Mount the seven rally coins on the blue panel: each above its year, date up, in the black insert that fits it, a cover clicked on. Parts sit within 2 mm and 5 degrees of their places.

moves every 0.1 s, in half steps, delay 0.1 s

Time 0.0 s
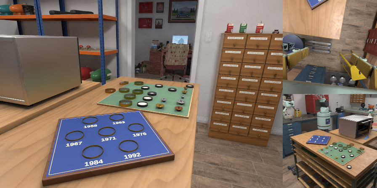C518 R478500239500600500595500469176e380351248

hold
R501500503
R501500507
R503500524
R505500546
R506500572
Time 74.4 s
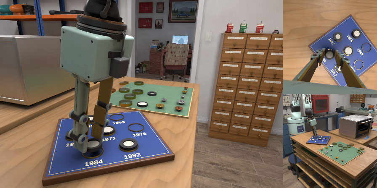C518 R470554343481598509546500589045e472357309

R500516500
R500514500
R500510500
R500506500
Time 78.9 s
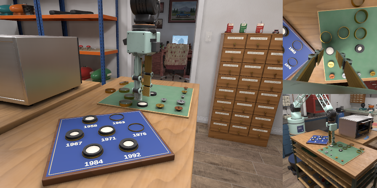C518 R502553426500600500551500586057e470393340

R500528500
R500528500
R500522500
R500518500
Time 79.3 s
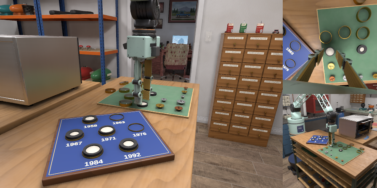C518 R502557426500600500551500586057e471396342

R500512500
hold
hold
R500500500500502500483
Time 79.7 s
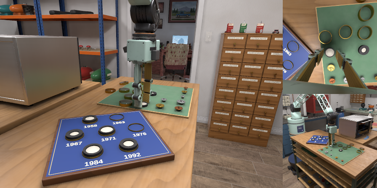C518 R502560426500600500551500586057e471398343

hold
hold
hold
hold
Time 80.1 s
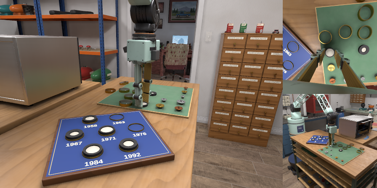C518 R502560426500600500551500586044e471398343

hold
R500500500500500500493
R500500500500500500504
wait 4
R500488500
R499474497
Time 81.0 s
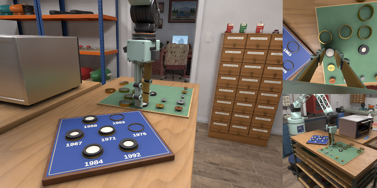C518 R502560426500600500551500586044e471397342

R497458494
R492454486
R480458471
R468468450
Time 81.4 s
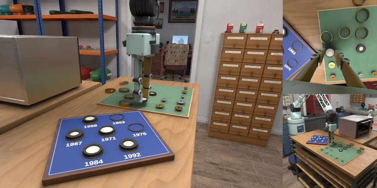C518 R501552424500600501552499586044e469389338

R457482433
R448492419497502501500
R442502414
R443506412
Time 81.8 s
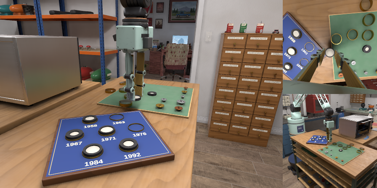C518 R493549412501600502552498585044e465379333

R448512419496502503500
R456516430
R468518450
R479518468
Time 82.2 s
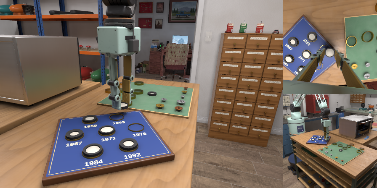C518 R483551395501600502553498585044e460370328

R490516485
R497512496
hold
R500502500
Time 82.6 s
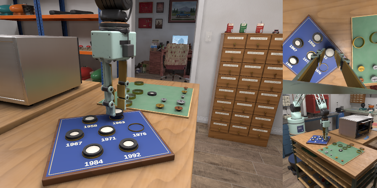C518 R480554391500600501553500585044e460371328

hold
hold
hold
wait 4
R500506500
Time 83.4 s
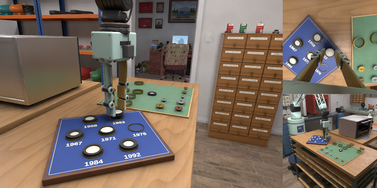C518 R480554391500600501553500585044e460371328

R500512500503500499500
R500516500
R500514500503500499500
R500510500
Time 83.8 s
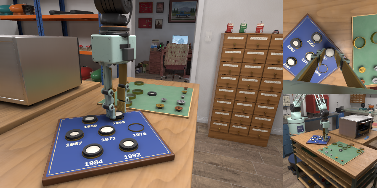C518 R480556391500600502553499585044e460372329

R500508500
hold
hold
R500502500500500500510
R500502500500500500508
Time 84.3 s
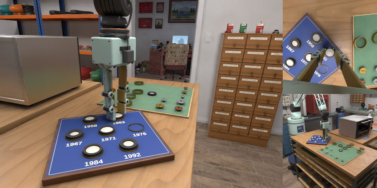C518 R480558391500600502553498585044e460373330

hold
hold
hold
hold
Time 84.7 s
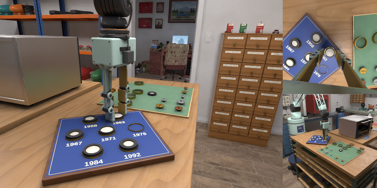C518 R480558391500600502553498585053e460373330

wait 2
R500490500
R501480503
R504468509
R510464519500500500504
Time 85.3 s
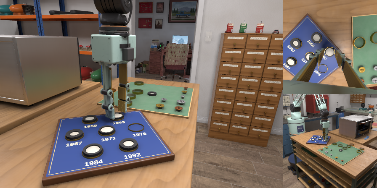C518 R480554392500600502553498585053e460371328

R521468541
R533474566
R543488592497502501500
R552496608
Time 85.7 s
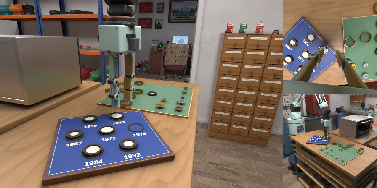C518 R486548404500600501553499585057e462374330

R557502620501502498500
R559504621503502499500
R559502621
R561504622504502497500
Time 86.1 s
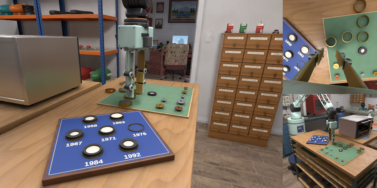C518 R498548428499600499554502584057e467392341

R556506615
R552508608505504498500
R547510597
R543512588506502497500
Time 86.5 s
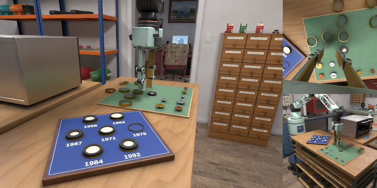C518 R508549450498600498556503583057e472416351

R534516576
R526518557
R517518539504502497500
R509512521
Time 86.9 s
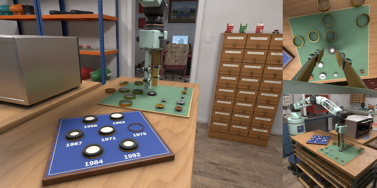C518 R514551462499600499556502583057e475436356

R504508509
R501504503
hold
hold
